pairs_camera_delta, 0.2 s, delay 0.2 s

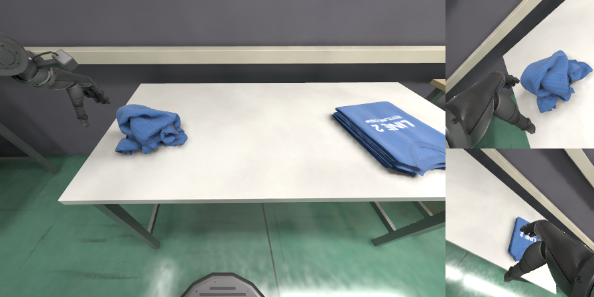R 459 -91 223, 0 68 73, 0 -73 68, 96, tips 15 -12 123, 21 106 124, 4 106 125, -13 107 122, -28 104 102. L -378 -112 486, 0 68 73, 0 73 -68, 96, tips 15 12 123, 21 -106 124, 4 -106 125, -13 -107 122, -28 -104 102. Base. Head 0 38. Camera 466, 0 -68 -73

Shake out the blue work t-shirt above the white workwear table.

R: position x=+0 y=+0 z=+0 | L: position x=-9 y=+1 z=+3 rotation rx=+0.4 ry=-0.3 rz=-0.4 | base forward=+0 left=+0 turn_left=+0.0
